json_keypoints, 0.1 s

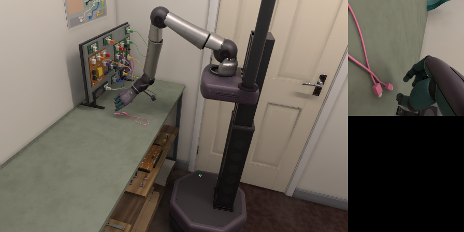R 602 53 899, 65 -10 -76, 20 98 3, 16, tips 15 25 124, 15 68 126, 6 43 74, -10 40 66, -21 39 59. Base. Camera 120 1258 1667, 11 -84 -53, -98 -17 7
{"arm": {"points": [524.1, 65.7, 990.1, 598.1, 35.5, 898.8, 605.3, 70.7, 900.0], "thumb": [15.1, 25.0, 124.2], "index": [15.2, 68.4, 125.7], "middle": [6.5, 43.5, 73.9], "ring": [-9.7, 40.3, 66.2], "little": [-21.5, 39.4, 59.3]}, "base": [0.0, 0.0, 0.000]}

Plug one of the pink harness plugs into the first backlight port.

{"arm": {"points": [514.8, 52.4, 968.0, 600.4, 34.2, 884.2, 602.4, 67.9, 885.7], "thumb": [15.0, 27.6, 123.7], "index": [15.6, 64.7, 124.7], "middle": [6.4, 43.6, 74.1], "ring": [-10.4, 40.2, 65.9], "little": [-21.2, 39.2, 58.8]}}
